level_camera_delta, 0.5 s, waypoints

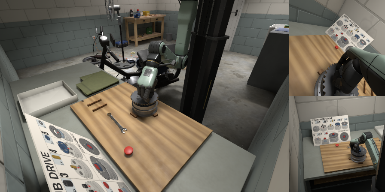R 15 425 587, -2 100 -4, -46 -5 -89, 0, tips 21 42 129, 25 68 131, 8 52 81, -13 49 73. Base. Camera 534, -1 56 83, 100 2 0

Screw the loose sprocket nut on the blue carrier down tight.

R500500501500541500500t505526484i505475483m500501495r500502495 B500500499
